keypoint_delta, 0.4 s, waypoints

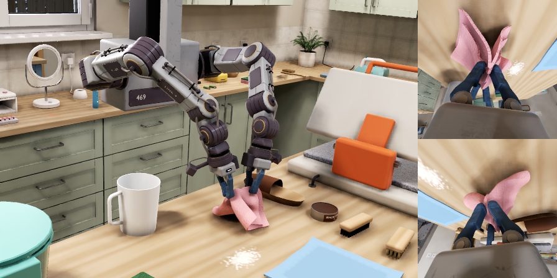R 87 565 1257, 29 96 -1, -46 15 88, 4. L 155 566 1297, -17 95 -25, 46 -15 -87, 7. Base. Camera 671, 2 31 95, 100 -6 0

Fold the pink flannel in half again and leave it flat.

R497484507541470449535488449 L488484519544472446547484432 B500500500
